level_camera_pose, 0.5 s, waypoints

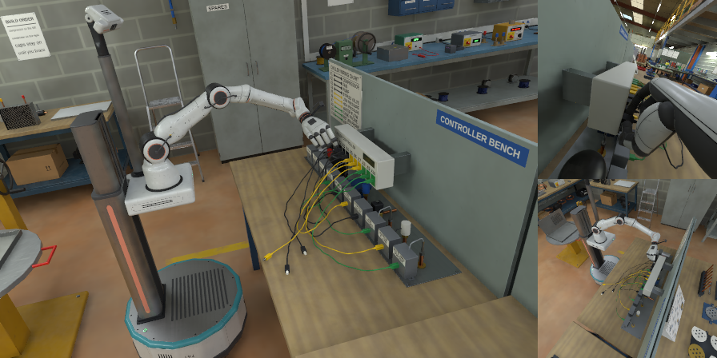R 230 723 1586, 46 85 -26, 13 -36 -92, 1, tips 23 51 154, 27 84 157, 9 64 89, -15 62 79, -32 60 72. Base. Camera 912, -5 47 88, 99 11 0
R557681646546585474513464408001t500500500i500500500m500500500r500500500l500500500 B500500500

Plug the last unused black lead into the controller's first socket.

R558680647546585474514464408000t504519491i503480489r501500499
